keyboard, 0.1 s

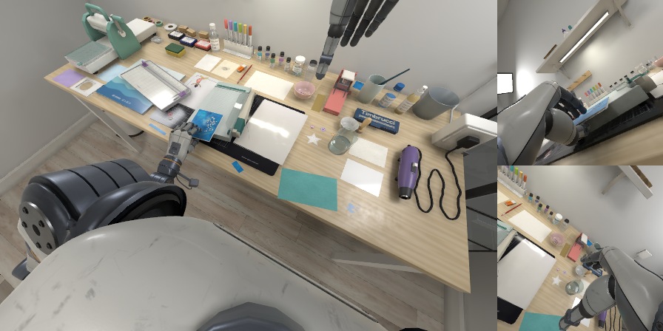R 147 170 312, 0 100 0, 48 0 88, 96, tips 15 -12 123, 21 106 124, 4 106 125, -13 107 122, -28 104 102. L -193 510 394, 27 55 79, -17 84 -52, 15, tips 16 -34 123, 21 -63 125, 4 -64 125, -12 -65 122, -28 -67 109. Camera 1318, 0 89 46, 100 0 0

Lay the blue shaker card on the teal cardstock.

L> i1 z6
